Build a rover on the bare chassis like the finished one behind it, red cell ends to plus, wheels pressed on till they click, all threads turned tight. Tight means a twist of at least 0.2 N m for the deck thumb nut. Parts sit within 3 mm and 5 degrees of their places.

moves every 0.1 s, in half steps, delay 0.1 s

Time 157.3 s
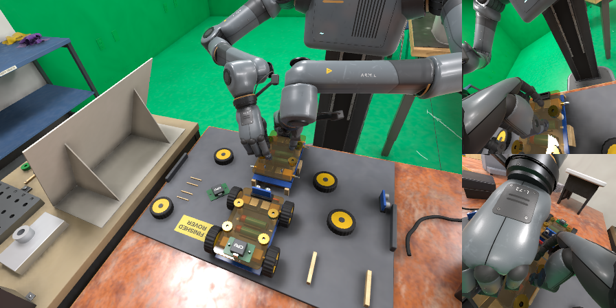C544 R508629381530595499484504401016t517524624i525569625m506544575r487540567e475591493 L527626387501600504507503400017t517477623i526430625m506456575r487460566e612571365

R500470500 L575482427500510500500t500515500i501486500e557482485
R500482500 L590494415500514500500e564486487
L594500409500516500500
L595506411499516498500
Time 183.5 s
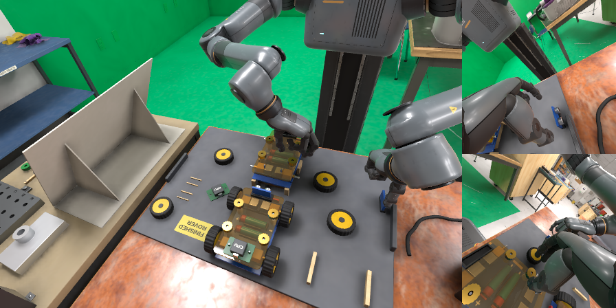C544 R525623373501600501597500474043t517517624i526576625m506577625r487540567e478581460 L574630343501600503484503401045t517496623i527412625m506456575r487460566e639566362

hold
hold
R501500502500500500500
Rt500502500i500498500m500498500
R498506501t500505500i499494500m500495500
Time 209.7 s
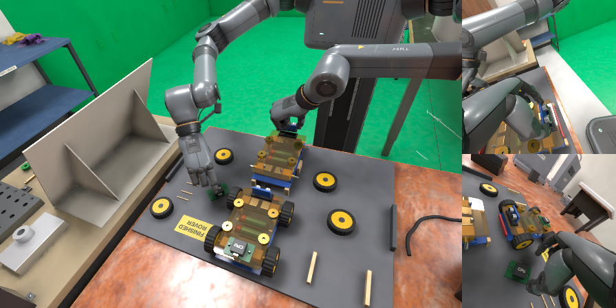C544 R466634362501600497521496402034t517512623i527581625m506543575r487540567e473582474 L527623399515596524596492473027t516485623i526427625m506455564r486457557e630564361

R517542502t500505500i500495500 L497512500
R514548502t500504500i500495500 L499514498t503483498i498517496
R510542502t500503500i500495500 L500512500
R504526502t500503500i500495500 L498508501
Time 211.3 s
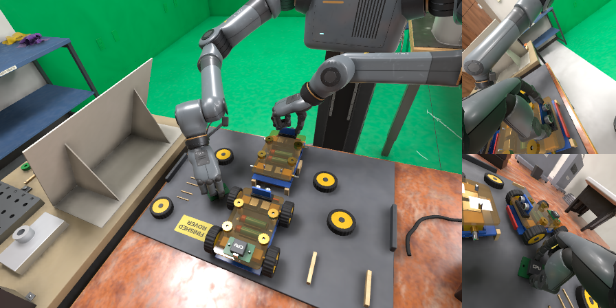C544 R470645362501600497521497402017t516522623i525567625m506544569r487540561e475587474 L526627400500600502596501473028t517486624i526428625m506455564r486457557e633568361

Rt504514497i499486496m500500497r500500497 Lt500501500i500499500
Ri499487496m500500497 L500502500t500501500i500499500
Rt504513497m500500497r500501497 Lt500502500i500498500
Rm500500497 L500502500t500502500i500498500
R500496500t502513498m500501498 L500498500t500505500i501493500m500500502r500501501
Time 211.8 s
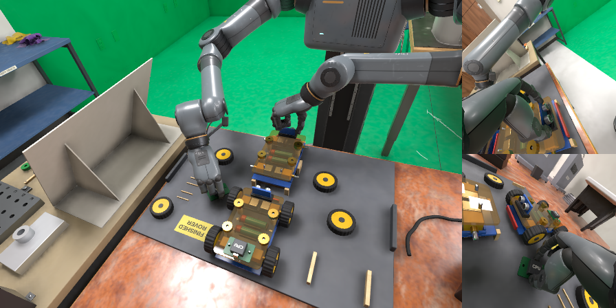C544 R470645362501600497521497402017t517522623i525567625m506544566r487541558e475587474 L526628400500600502596501473031t517488624i526426625m506455564r486457557e633568361

R501482502r500501499 L502486496498500501500t500509500i501488500m500501505r500501505
R501462502 L508474488494496502500t500513500i501484500m500500506r500503507e513478497
R503432500 L524470463484488505500t500513500i501484500m500500506r500502507
R512410503502508499500 L540474437470478511500t500508500m500500506r500501505
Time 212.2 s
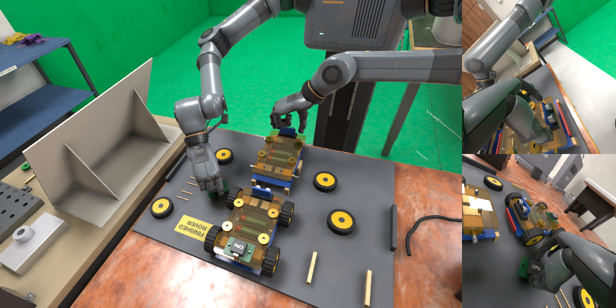C544 R470642362501600497521497402018t516522624i525567625m506545564r487542557e474586475 L527625399499600500597501474045t517497624i527414625m506456568r487459561e635566361

R552424507503530500500e499510518 L548482423459470513500t500503500r500500503
R592448513503556500500e521556519 L552490417450466512500m500500503r500500502
R613468517500574500500e532568505 L551504413443462509500
R615478515498584501500 L551520410441460506500t500499500m500500501
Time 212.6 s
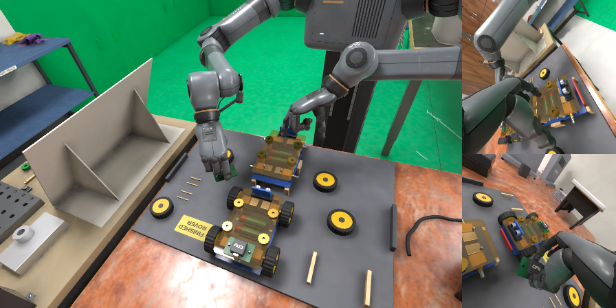C544 R480626364501600498500498400018t516522624i525567625m506545564r487542556e475588478 L536621382494596471600505493058t516505624i528404625m506456574r487460566e648566363

R611492514498578501500 L543540422450466504500
R602502513498564501500 L534558437460472501500
R574512510500540500500 L521556462473482498500e491538508
R543522506502518499500 L509542485
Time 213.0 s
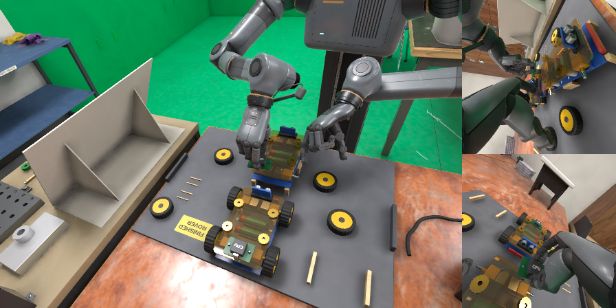C544 R504624367499600497447497415018t516522624i525567625m506545564r487542556e484599471 L546628364502578438598510516057t517504624i528404625m506456575r487460566e652575366

R518520503503506500500 L500524497
hold
R503500500500500500500
hold
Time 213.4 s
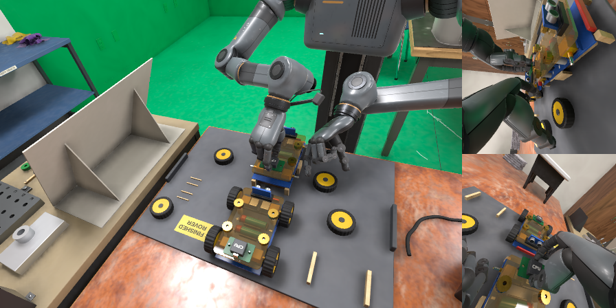C544 R509627368498600498440497420018t516522624i525567625m506545564r487542556e487602468 L547633363505575434598510519057t517504624i528404625m506456575r487460566e651578367

Rt504515497m500500499r500501500 L500500500i500501500
R503502500501502502500t504516496i499486496 L500508500t500496500i499504500
R504506499501506504500 L500522500
R504508499500506503500 L500536500500498500500i499504500
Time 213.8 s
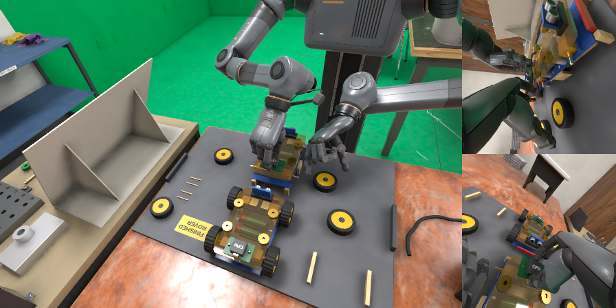C544 R510627368498600498440497420018t517522624i525567625m506545563r486543556e487602468 L547634362505575434598510519056t517503624i528405625m506456575r487460566e651578367

R500510500 L500546500t500497500i500504500
R498512501 L500542500t500497500i500504500
R498510501 L501530502t500497500i500504500
R500508500 L500514500t500497500i500504500
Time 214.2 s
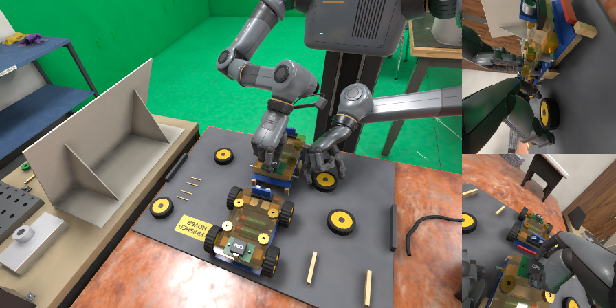C544 R510629368497600498437496422018t517522623i525567625m506545563r486543556e488603468 L547643362505575434598510520048t517498624i527411625m506456575r487460566e650583368

R500510500 L500504500t500497500i500504500
R500514500 Lt500497500i500504500
R500518500 Lt500497500i500504500
Lt500497500i500504500
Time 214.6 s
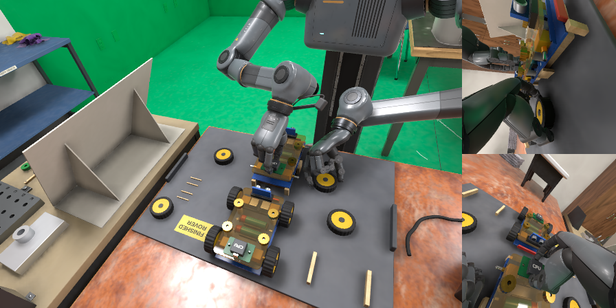C544 R510630368497600497437496422017t517522623i525567625m506545563r486543556e488603468 L547644363505575434598510519043t517495624i527415625m506456575r487460566e650584369

Li500504500
Lt500501500i500501500
Lt500495500i499507499m500500499r500500499
Lt500488500i499512499m500500497r500500497
Lt501484499i499515498
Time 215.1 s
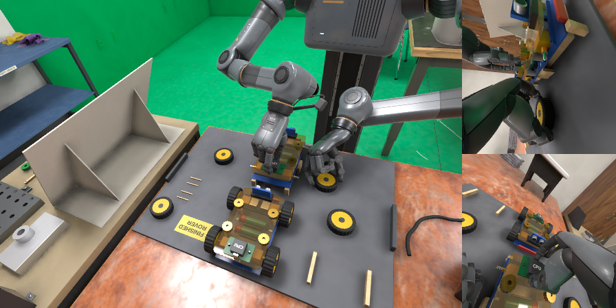C544 R510630368497600497437496422017t517522623i525567625m506545563r486543556e488603468 L548644363505575434598510519040t517494624i527418625m506456575r487460566e650584369

Lm500500497r500500497
L497502497t502483499i499515498m500500497r500500497
Lm500500497r500500497e495494497
Li499516498m500500497r500500497
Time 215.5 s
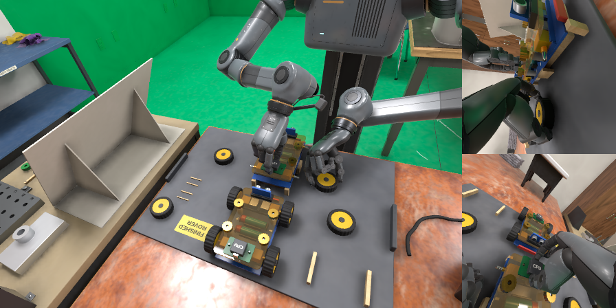C544 R510630368497600497437496422017t517523623i525567625m506545563r486543556e488603468 L547645363505575434598510519038t516492624i527420625m506456570r487460562e650584369

hold
Lt503484499m500500497r500499497
hold
R500510503t503514498
R500502503 Lm500500497r500499499
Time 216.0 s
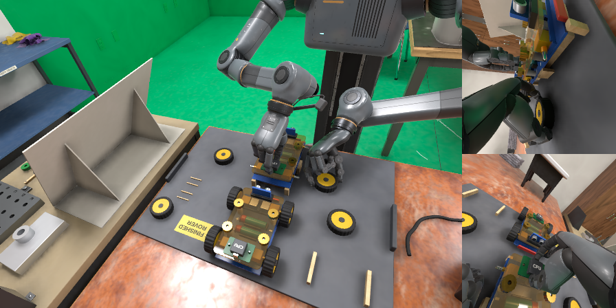C544 R510630368497600497437496422017t517523623i525568625m506545563r486543556e488603468 L547644362505575434598510519038t516492624i527420625m506456566r487459558e649583368

R500494500504498502500
R501488502
R501488502501498502500t503513497i499487496 Lm500499499r500499499
R500492500
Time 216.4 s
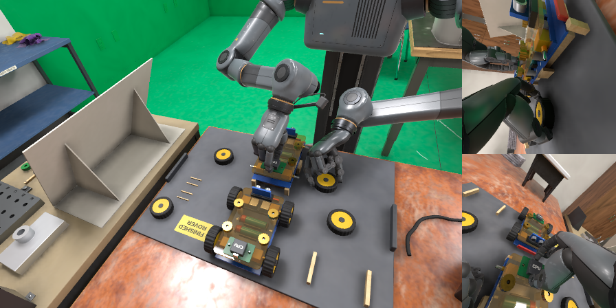C544 R510628368496600499438497421018t517522624i525567625m506545563r486543556e488603467 L547645362505575434598510519038t516492624i527420625m506456564r487458557e649583368

hold
hold
hold
R500500500500498500500 L500500500
R499502498
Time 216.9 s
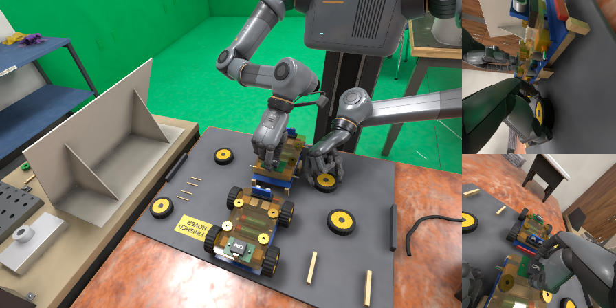C544 R510628368496600499439497421018t517522623i525567625m506545563r486543556e488602467 L547645362505575434598510519038t516492624i527420625m506455563r486457557e649583368

R497506500501498502500
R498510501
R500512500
R501512502
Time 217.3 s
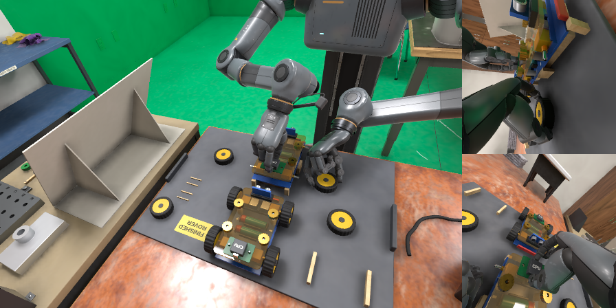C544 R510629368495600500440497420018t517522623i525567625m506545563r486543556e488602467 L547645362505575434598510519038t516492624i527420625m506455563r486457557e649583368

R501508502
R500508500
R500510500
R500510500
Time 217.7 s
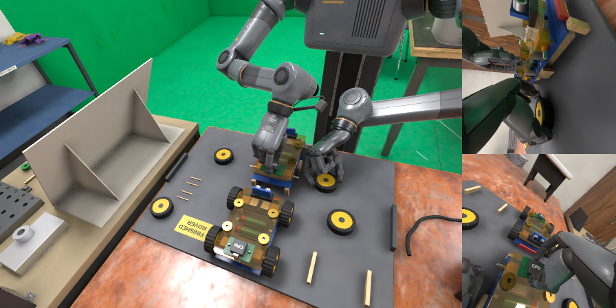C544 R510631368495600500440497420018t517522623i525568625m506545563r486543556e488603468 L547645362505575434598510519038t516492624i527420625m506455563r486457557e649583368

hold
hold
R500502500t502509499i499490498 Lt503482499i498517497
Rt501503499i500497499 Li498518497
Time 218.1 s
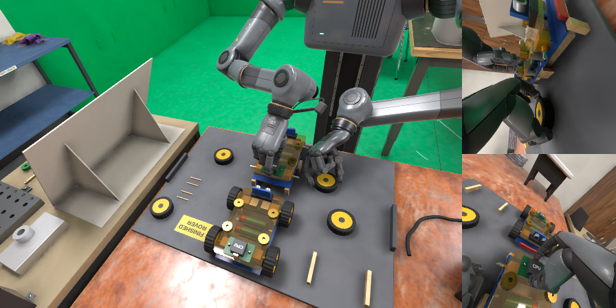C544 R510632368495600500440497420018t517522623i525568625m506545563r486543556e488603468 L547645362505575434598510519038t516492624i527420625m506455563r486457557e649583368

Rt500499500i500501500 Lt503481499
Rt500499500i500501500 L500498500
R500502500t500498500i500501500 L500486500
R500500500t500497500i500502500 L499472498503498500500
